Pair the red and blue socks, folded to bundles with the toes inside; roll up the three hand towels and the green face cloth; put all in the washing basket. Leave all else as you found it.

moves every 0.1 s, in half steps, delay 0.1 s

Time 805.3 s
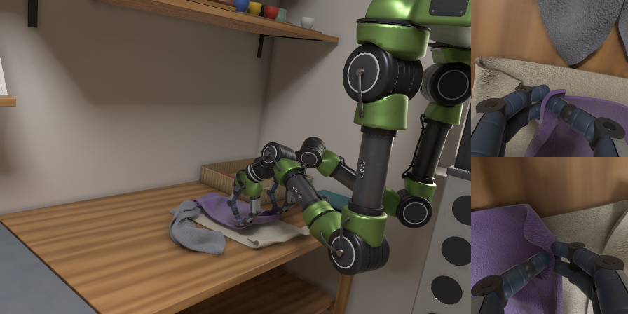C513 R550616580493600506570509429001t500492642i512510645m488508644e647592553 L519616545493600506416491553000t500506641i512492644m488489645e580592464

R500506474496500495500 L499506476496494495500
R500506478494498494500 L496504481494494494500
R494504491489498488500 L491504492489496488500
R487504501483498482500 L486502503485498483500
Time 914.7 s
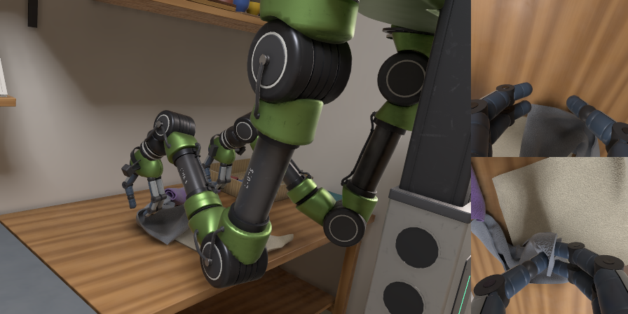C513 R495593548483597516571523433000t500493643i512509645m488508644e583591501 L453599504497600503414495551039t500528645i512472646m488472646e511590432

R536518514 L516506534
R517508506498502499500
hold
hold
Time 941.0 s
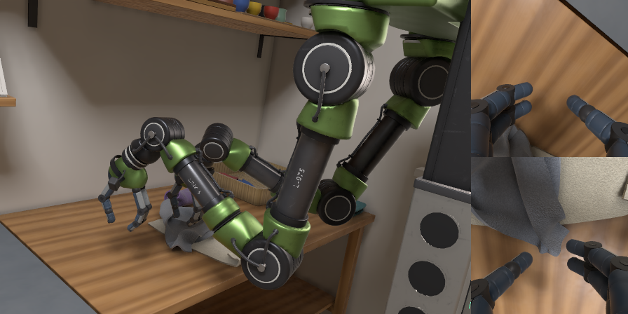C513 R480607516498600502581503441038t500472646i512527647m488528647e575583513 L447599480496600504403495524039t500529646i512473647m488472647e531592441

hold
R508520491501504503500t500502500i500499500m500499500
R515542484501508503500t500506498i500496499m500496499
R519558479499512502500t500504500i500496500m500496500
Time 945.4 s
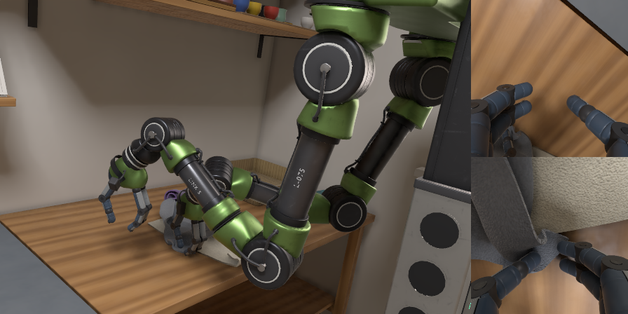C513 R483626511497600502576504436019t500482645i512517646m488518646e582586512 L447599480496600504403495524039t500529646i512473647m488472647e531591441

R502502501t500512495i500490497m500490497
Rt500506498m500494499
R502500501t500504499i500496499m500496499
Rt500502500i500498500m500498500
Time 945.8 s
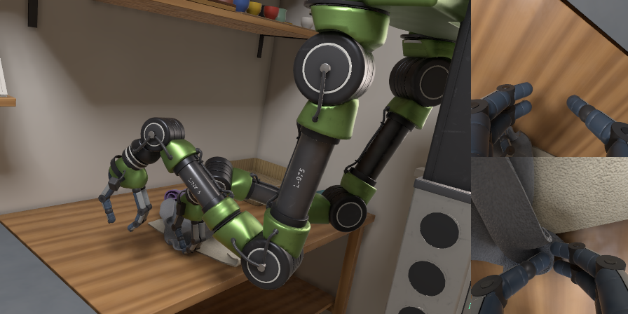C513 R483627511497600502576504436001t500492642i512509644m488511645e582586512 L447599480496600504403495524039t500529646i512473647m488472647e531592441

R502502501t500500501i500500501m500499500
Rt500499501i500501501m500500501
Rt500498501
Rt500498501i500502501
Rt500501500i500500501m500498499
Ri500499500
Rt500506498i500496499m500495498
Rt500511495i500491497m500491497
Rt500518490i500486494m500485493
Rt500520489i500485493m500483493
Ri500485493m500483492
R502502501
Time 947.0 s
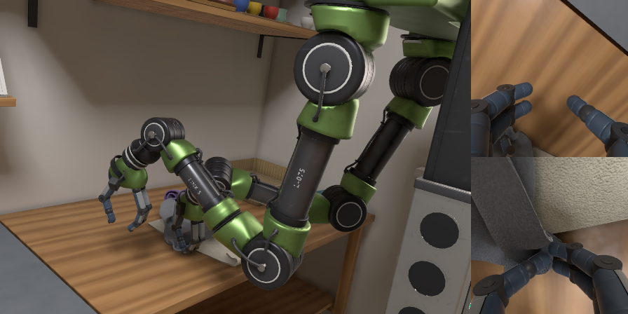C513 R482627512497600502576504436000t500492643i512507644m488510645e582586512 L447599480496600504403495524039t500529646i512473647m488472647e531592441

Rt500520488
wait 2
R501484503502500501500 L500496496500498500500
R498466503503500502500 L498496492500496500500
R495452504 L496494488500494500500
R495446504504500505500 L494494487500494500500
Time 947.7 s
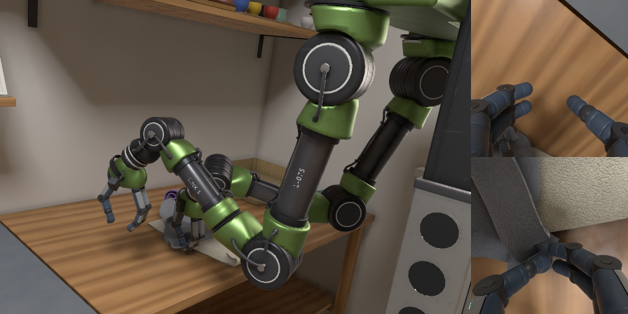C513 R482624512496600503576505436000t500492643i512507644m488510645e582586512 L446599479496600504403495523039t500529646i512473647m488472647e531591441

R494444506504500505500 L494494487500494500500
R493442507504500505500 L494494487500494500500
R490440508506500506500 L495494485500492500500
R486440510507500507500 L495492482500492500500
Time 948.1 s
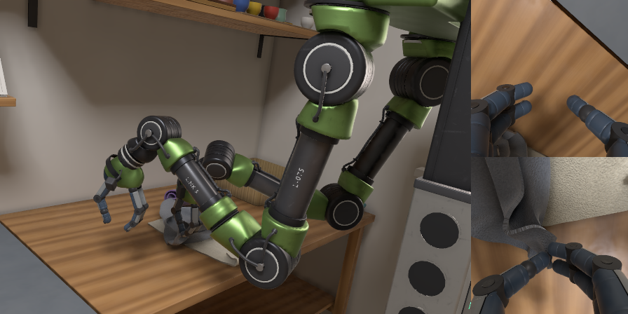C513 R480614513493600506576509436000t500492643i512507644m488510645e580585511 L445598477496600504402495519039t500529646i512473647m488472647e530591441

R482438510509498508500 L495492482502492501500
R480436509509498508500 L496492481502492501500
R479436510509498508500 L496492481502492501500
R479436510509498508500 L494492480500492500500
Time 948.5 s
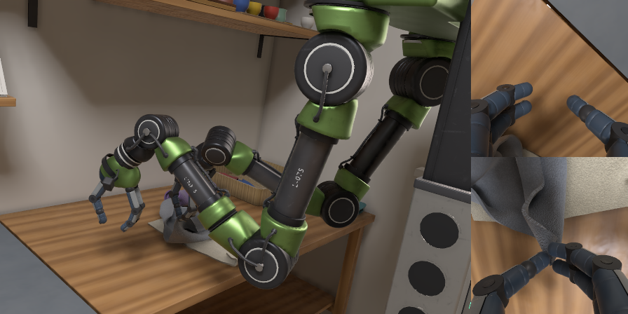C513 R477605515489599510576514437000t500492643i512507644m488510645e576583511 L444597474496600504401495515039t500529646i512473647m488472647e529591441

R478436512510498511500 L494492480500492500500
R481436511510498511500 L494492480500492500500
R481436511510498511500 L495490482502492501500
R478436512509498508500 L495490482502492501500
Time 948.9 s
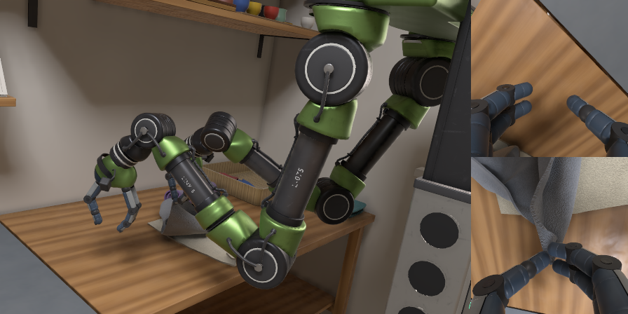C513 R473593517483597516576523439000t500492643i512506644m488510645e572581510 L442596470495600504401495510039t500529646i512473647m488472647e528591441

R475440513509498508500 L496490483502492501500
R471442515509498508500 L498492484
R471444515509498508500 L499492487501496503500
R469444515508498510500 L499492487501496503500
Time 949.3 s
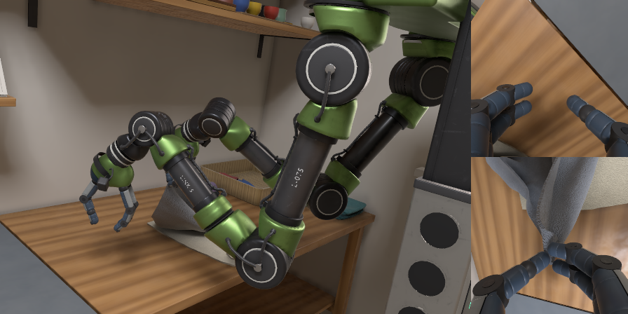C513 R468583519479596520575529441000t500492643i512506644m488510645e568578509 L441595467495600505400495506039t500529646i512473647m488472647e528591440

R469446515508498510500 L499492487501496503500
R469446515509496508500 L499492487502494501500
R469446515509496508500 L499492487502494501500
R469446515509498508500t500520489 L500492488503494502500
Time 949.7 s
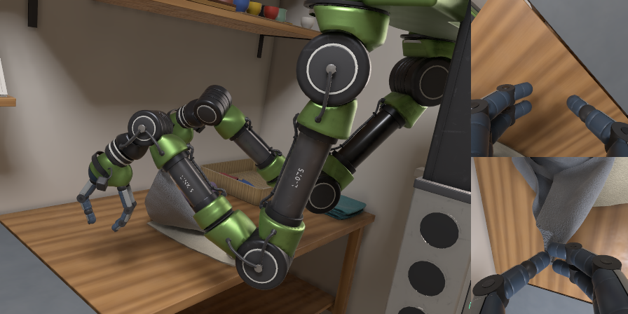C513 R461573522473593525575536444000t500492643i512506644m488510645e562575509 L440594465494600506400493503039t500529646i512473647m488472647e528591440

R469446515508498510500 L500492488
R471448515508498510500 L500494488502496501500
R481462511
hold
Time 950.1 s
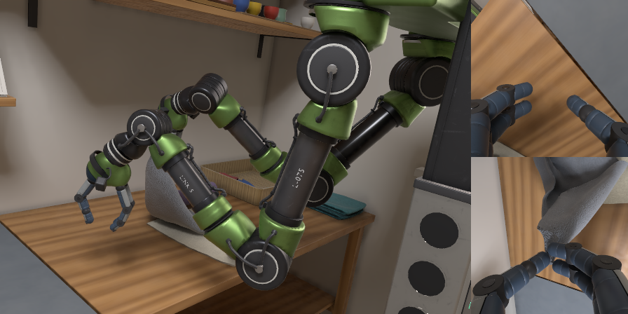C513 R455564525468590529573543447000t500492643i512506644m488510645e557571509 L440593463493599507400493500039t500529646i512473647m488472647e528591440

hold
hold
R503498499
hold
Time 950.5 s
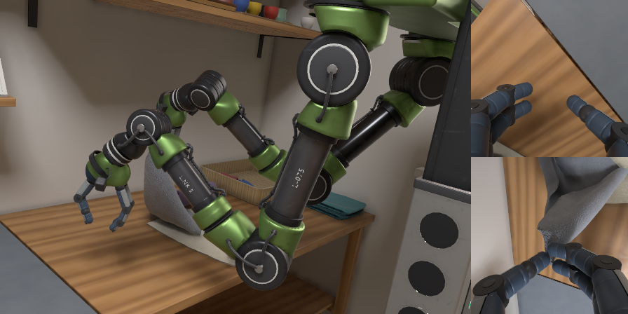C513 R455563525467590530573544448000t500492643i512506644m488510645e556570509 L440593463493599507400493499039t500529646i512473647m488472647e527591440

hold
hold
R504498500
hold
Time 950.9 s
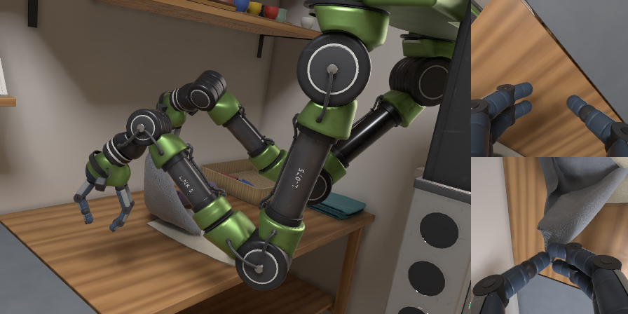C513 R455563525467590530573544448000t500492643i512506644m488510645e556570509 L440593463493599507400493499039t500529646i512473647m488472647e527591440

hold
hold
hold
hold
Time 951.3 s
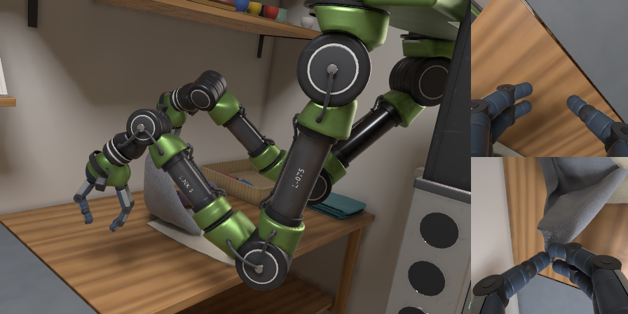C513 R455563525467590530573544448000t500492643i512506644m488510645e556570509 L440593463493599507400493499039t500529646i512473647m488472647e527591440

hold
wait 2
R502494504496510502500 L504496498501500503500
R501490506493520507500 L507496497
R500486507491528511500 L507498497
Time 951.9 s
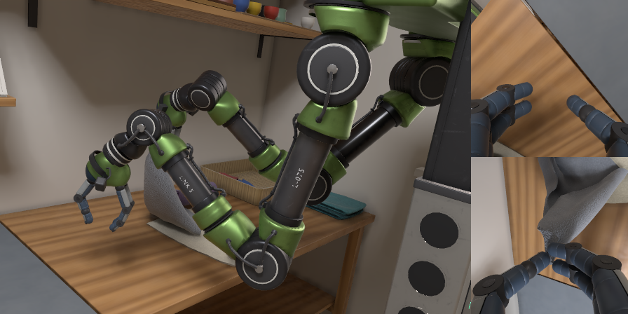C513 R455563525468590529572544446000t500492643i512506644m488510645e556570509 L440593463492599507400492499039t500529646i512473647m488472647e528591439

R498486506490530512500 L508498498502500501500
R498484506488532511500 L508498498
R498486506488532511500 L508498498502500501500
R498484506488532511500 L508498498501500503500
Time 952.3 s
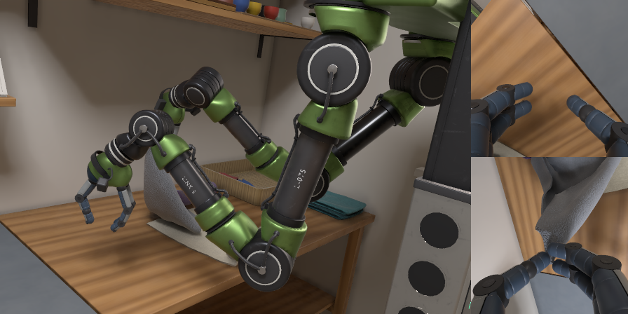C513 R454561527467590530559544432000t500492643i512506644m488510645e554567508 L441593462491599508400491499039t500529646i512473647m488472647e529591439

R500486507491530511500 L507498497
R500486507491530511500 L508498495501500503500
R500484507491530511500 L508498495503500502500
R498486506488532511500 L509498497
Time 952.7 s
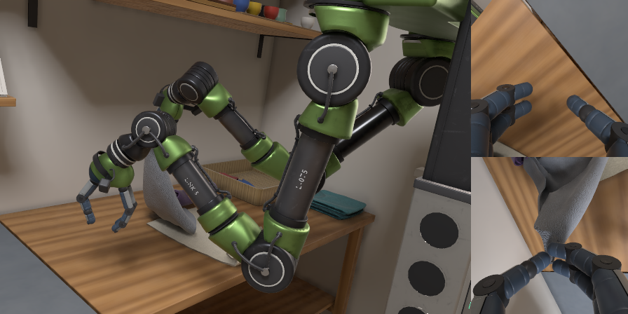C513 R453559528466589530542543420000t500492643i512506644m488510645e551564507 L441593462490599508400490499039t500529646i512473647m488472647e530592439

R498484506488532511500i500488495m500487494 L508498498
R500486507488532511500m500489495 L508498498501500503500
R500486507490530512500t500492506i500504504m500505504
R501490506493520507500t500494506i500502504m500503504 L506498499
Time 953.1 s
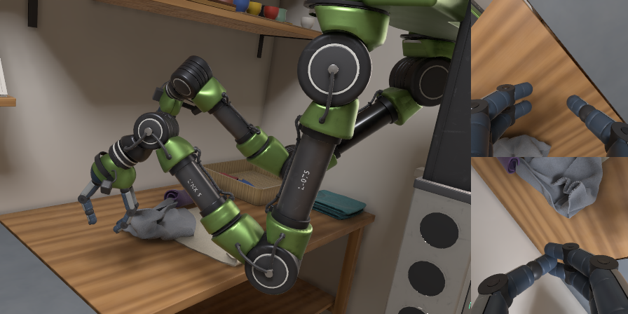C513 R453556529466589530523539411000t500500640i512503643m488503643e547561507 L442593461489599510401489499039t500529646i512473647m488472647e532592438

Ri500500503m500501503
Rt500498501i500500501m500501500
Rt500511495i500491496m500491496
Rt500520488i500484491m500484492
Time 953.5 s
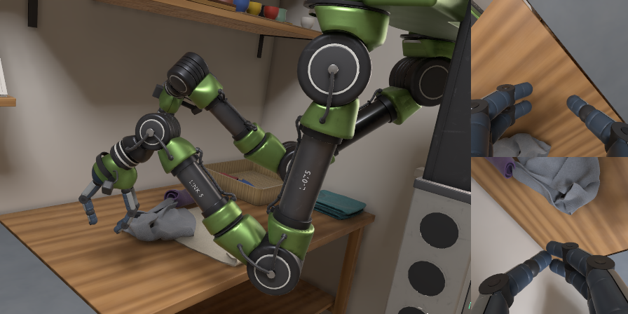C513 R452555530466589530514536408000t500494645i512505647m488506647e546559507 L443593461489599510401489499039t500529646i512473647m488472647e533592438

Rt500522487i500482490m500482491
Rt500514493i500488494m500489495
Rt500506497i500493497m500494498
R508510503499492497500t500504498i500496498m500497499
R512528508497482491500t500499499i500499499m500500499
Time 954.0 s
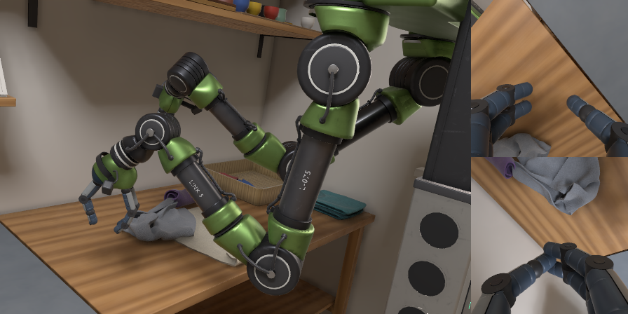C513 R452555530466589530514536408000t500498643i512502646m488503645e546559507 L443593461489599510401489499039t500529646i512473647m488472647e533592438

R517544514495472485500t500488502i500511501m500511501
R518550516496468481500t500484502i500514501m500513502
R520552517496466481500t500487502
R519552515496466481500t500489501i500511501m500510501
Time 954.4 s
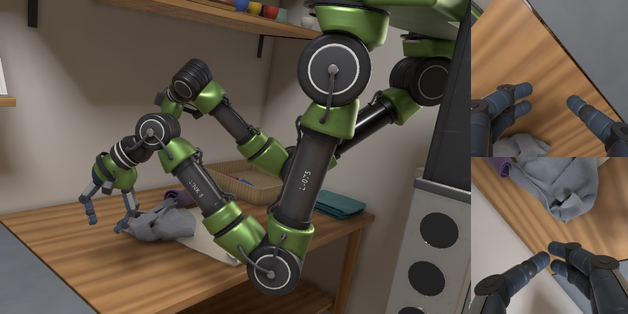C513 R454562531469592524529533410004t500489645i512510646m488511646e549563510 L443593461489599510401489499039t500529646i512473647m488472647e533592438

R519554515493466481500t500493500i500508500m500508500
R519554515493466481500t500491500i500509500m500510500
R518552516494468480500i500507500
R519554515496468481500t500492500i500508500m500508500
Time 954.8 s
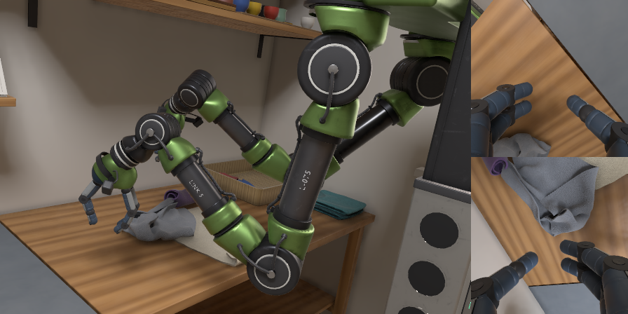C513 R457571534477596515550525417027t500477645i512521647m488521647e553567514 L443593461489599510401489499039t500529646i512473647m488472647e533592438

R518552516496466481500t500494500i500507500m500507500
R519554515495466482500t500491500i500508500m500508500
R518552516495466482500i500507500m500507500
R519554515493466481500t500487500i500513500m500513500
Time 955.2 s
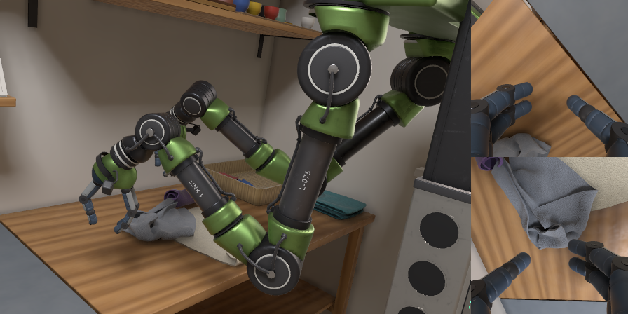C513 R460580536485598510566517427043t500470645i512529647m488529647e556570518 L443593461489599510401489499039t500529646i512473647m488472647e533592438

R516542513495474485500t500489500i500512500m500512500
R510524507
R506508502499494497500
hold
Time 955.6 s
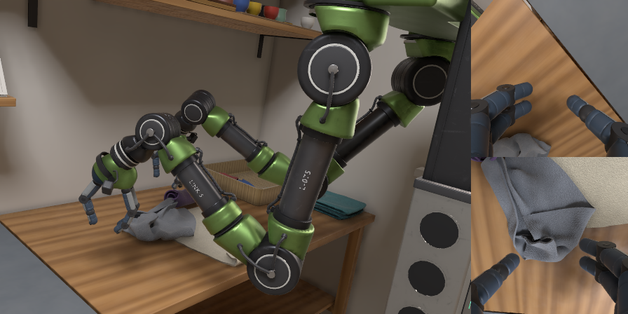C513 R463589538494600505580507441070t500456645i512543647m488543647e558572520 L443593461489599510401489499039t500529646i512473647m488472647e533592438

hold
R504498505t500499500 L503498507
R509500523500502500500 L507500538500504500500t500503500i500497500m500498500
R516504541500504500500i500501500 L508500572497510501500t500504500i500496500m500496500
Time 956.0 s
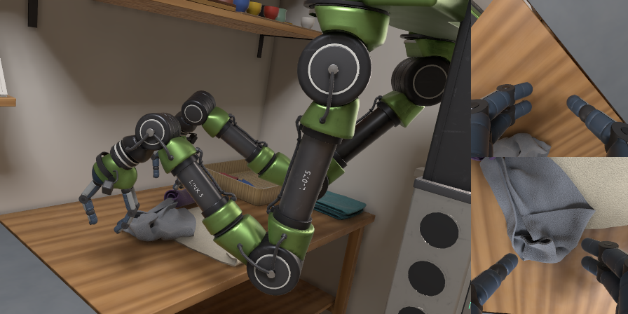C513 R463589538495600505581507441072t500455645i512544647m488544647e558572521 L443593462489599510401489499039t500529646i512473647m488472647e533592438

R521508556500506500500 L511500597497514501500t500504500i500496500m500496500
R522508562499506502500t500499500m500501500 L514500607497514501500t500503500i500497500m500496500
R522508562501508503500i500501500 L513502609498514499500t500504500i500496500m500496500
R522506562 L513502609500514500500m500496500
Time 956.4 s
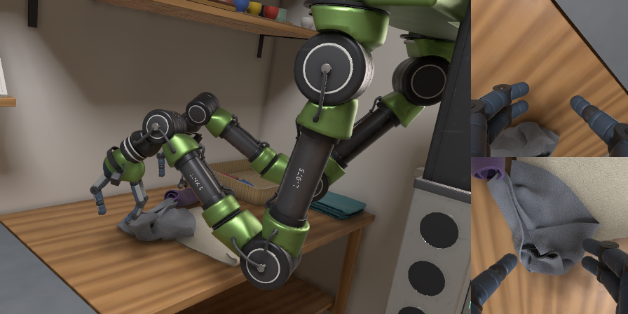C513 R466591548495600504579507439073t500454645i512545647m488544647e560573524 L444593478489599508401489507048t500533646i512468647m488468647e530591441

R522508562502506501500 L514502607500514500500t500504500i500496500m500496500
R524508563502506501500t500499500i500501500m500501500 L514500607500514500500t500503500i500496500m500496500
R522508562502508501500 L513502609498514499500t500504500i500495500m500496500
R522508562501508503500i500501500m500502500 L513500609497514501500t500504500
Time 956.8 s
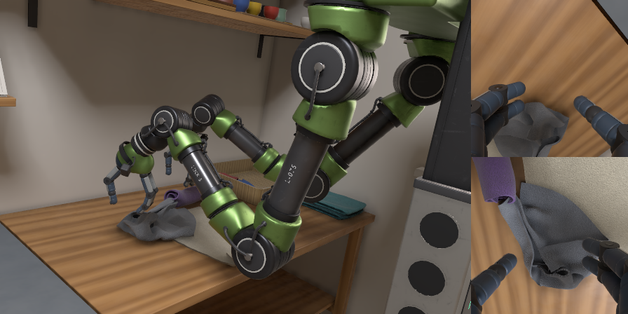C513 R469592557494600505577508436074t500454645i512545647m488545647e562575528 L446594494490599508402489514055t500537646i512465647m488464647e527590447

R522508562 L512502607499514502500t500505500i500496500m500496500
R522508562499506502500t500499500i500501500 L514502607500516500500i500497500m500496500
R522506562502506501500 L513502606500516500500t500504500i500496500m500495500
R522508562502508501500t500499500i500501500 L513500609498514499500t500504500i500496500m500496500
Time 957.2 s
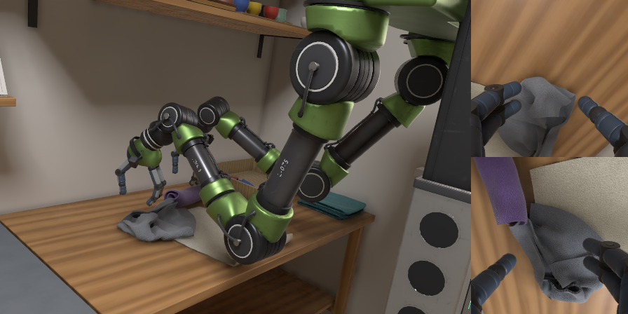C513 R473594570493600505573509433076t500453645i512546647m488546647e565575532 L448595515491599508404490524065t500542646i512460647m488460647e522588455

R522508562502506501500i500501500 L513500609498514499500t500504500i500495500m500496500
R522508562502506501500t500499500m500501500 L513500609499514502500t500504500i500496500m500496500
R523508560502506501500i500501500 L513502606499514502500t500504500i500496500m500496500
R522508557501506503500 L511502600500514500500i500497500
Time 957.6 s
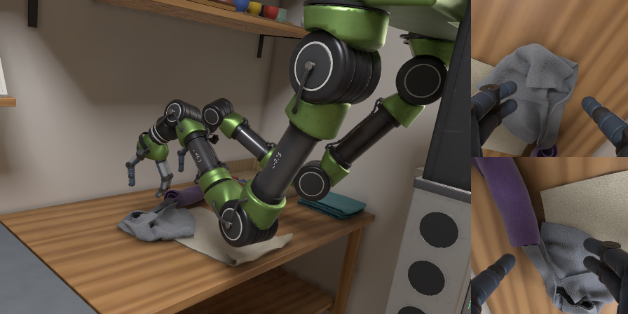C513 R476595581493600507571510430078t500452645i512547647m488547647e567576536 L450595534492599507406490532074t500547646i512455647m488455647e519584465

R516506539 L509500570500510500500
R509502520500502500500
hold
hold
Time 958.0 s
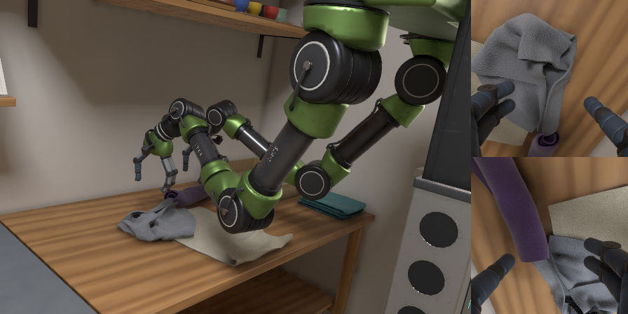C513 R478597587492599507569510428078t500452645i512547647m488547647e568576538 L451595546492599507408490537079t500549646i512453647m488453647e517580472

hold
hold
hold
R482502472497494498500t500504500i500496500m500497500 L491500466500498500500t500497500i500503500m500503500
R465504444496486495500i500497500m500498500 L480502432500496500500t500496500i500504500
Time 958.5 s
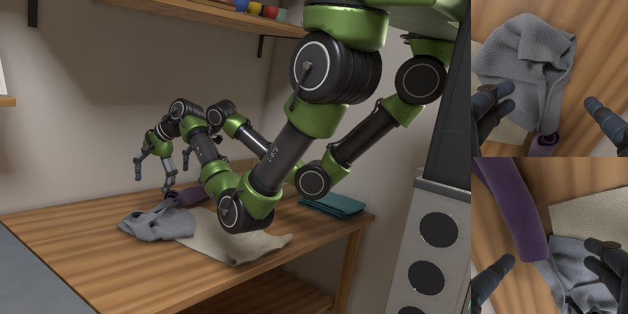C513 R478597587493599507569510428078t500452645i512547647m488547647e568576538 L451595546492599507408490537079t500549646i512453647m488453647e517580472

R450506422494480491500t500513499i500491499m500491499 L471504405499494497500t500498500i500503500
R447508416494476491500t500506500i500494500m500494500 L468502398499494497500t500496500i500505500m500505500
R446512418494476491500t500505500i500495500m500490500 L468504398499494497500t500495500i500505500
R448516421493478493500t500505500i500495500m500495500 L471504401498494499500t500492500i500505500m500505500
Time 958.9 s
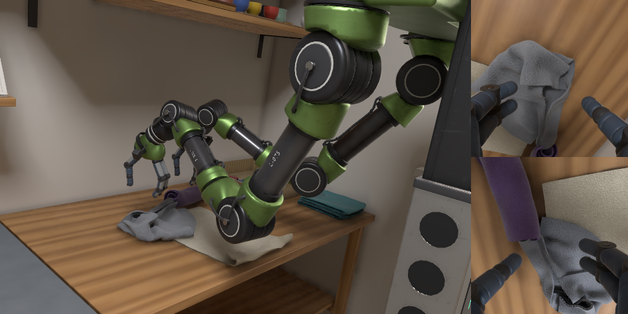C513 R471598576496600503576505436062t500461645i512540646m488541647e563573536 L447596532493600507407491535072t500545646i512456647m488456647e517583465

R451524425491480492500t500505500i500495500m500495500 L477504407498492499500t500495500i500505500m500505500
R452532431489482491500t500505500i500495500m500495500 L481502412498490499500t500495500i500505500m500505500
R454540435489482491500t500505500i500495500m500495500 L483502415498488499500t500495500i500505500m500505500
R456544436489482491500t500505500i500495500m500495500 L484502418498486499500t500495500i500505500m500505500
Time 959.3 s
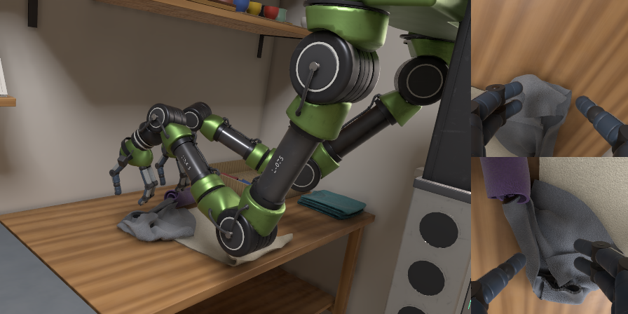C513 R463601564501600499583499444053t500465645i512536647m488535647e556569533 L442597518494600506405492531060t500539646i512462647m488461647e518586457

R460546441489482491500t500505500i500495500m500495500 L486504422499486497500t500495500i500505500m500505500
R465546447489484491500i500495500m500496500 L491504430499486497500t500494500i500505500m500505500
R474544462492488495500t500505499i500496499m500496499 L496504443i500505500m500505500
R485542476t500501500i500498500m500498500 L503504459t500495499i500503499m500504499
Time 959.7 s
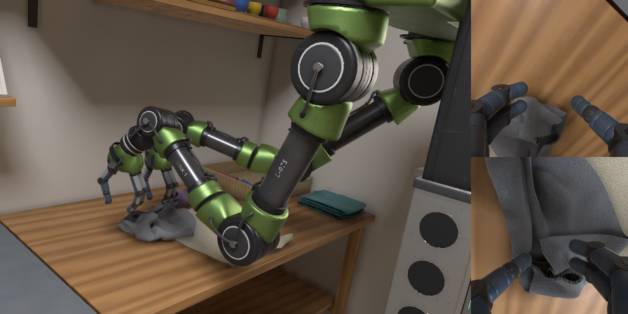C513 R454610552509599492589488455041t500471645i512530647m488529647e549562531 L439598502495600506403494523047t500532646i512468647m488468647e519588452

R496542488i500499500 L506502473t500490497i500508498m500508498
R500540496 L509502482t500499500i500502500m500502500
R504540498 L509502487t500502501
R503536499 L508502488
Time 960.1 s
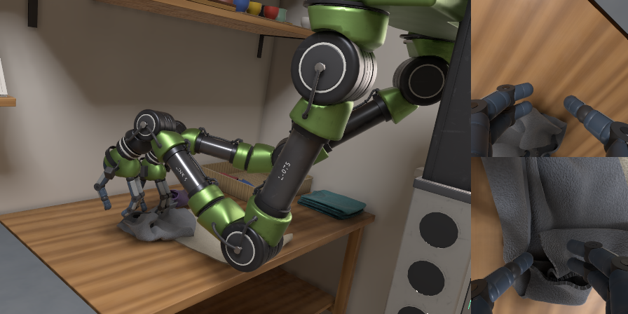C513 R452617549511599491590486458038t500472645i512528646m488527647e547560530 L439598497495600505402494521034t500525644i512473646m488473646e521589449

R504526500 L505502492
L505500496t500501500
hold
hold
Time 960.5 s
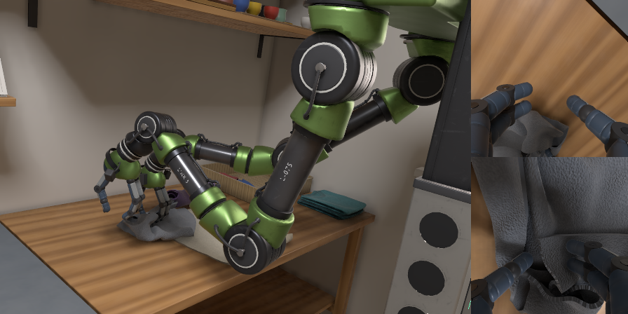C513 R452623549510599491590487458038t500472645i512527646m488527647e547560530 L440599495495600505402494521039t500528646i512473646m488472647e522589448

R503498499
hold
Rt500502500i500499500m500498500
Rt500507499i500495499m500494499 L503498499
R506498499t500514496i500489497m500488497
Rt500521492i500483495m500482494
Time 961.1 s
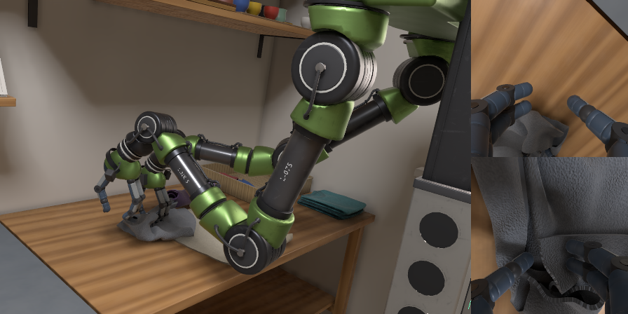C513 R452623549510599491590487458034t500474645i512526646m488525647e547560530 L440599495495600505402494521039t500529646i512473647m488472647e522589448

R508500498t500520492i500483495m500483494
Rt500512496i500489497m500489497
Rt500504500i500494500m500495500
R506498499t500500502i500498501m500497501
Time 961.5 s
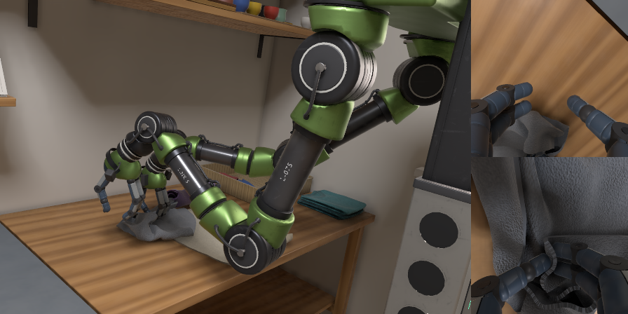C513 R453623549510599491590487458000t500493639i512510642m488510642e548561530 L440599494495600505402494521039t500529646i512473647m488472647e522589448

hold
R507500497t500500501i500499500m500498500
Rt500502501i500498500m500497500
R507500497t500501501
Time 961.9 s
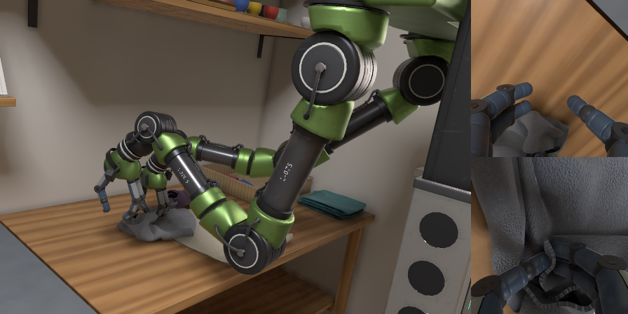C513 R453623548510599491590487458000t500492641i512510644m488509644e548562530 L440599495495600505402494521039t500529646i512473647m488472647e522589448

R507498500t500507498i500493499m500493498
R507498500t500508497i500492498m500492497
R507498500t500513494i500488496m500488495
R506500499
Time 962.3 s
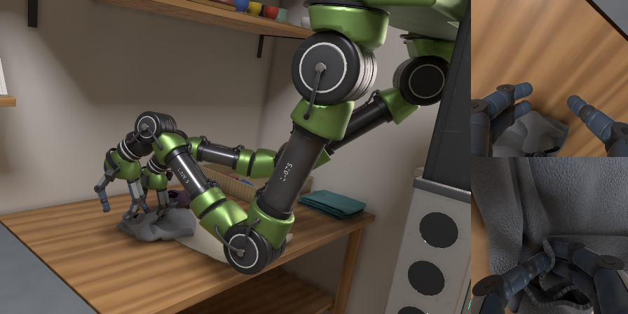C513 R454624548510599491590487458000t500493642i512509645m488509645e549563530 L440599494495600505402494521039t500529646i512473647m488472647e522589448

R507500497t500516491i500486493m500485493
R507500497t500517491i500486493m500484493
Ri500486493
hold
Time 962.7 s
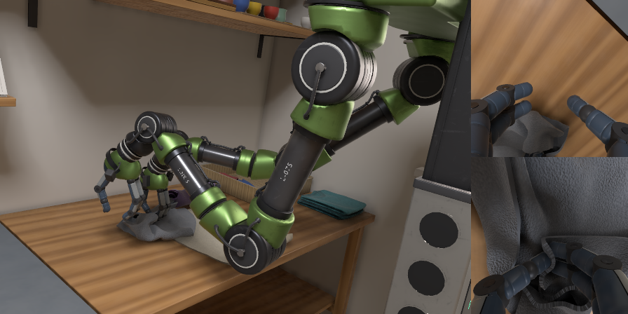C513 R454624548510599491590487458000t500494642i512507644m488507644e550563530 L440599495495600505402494521039t500529646i512473647m488472647e522589448

hold
Rt500517491
hold
Rm500485493
Ri500486494
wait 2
Ri500486493
R506488502 L504498505
R512470500502502504500m500484493 L506498513
R518454502504502505500 L508498522499502502500
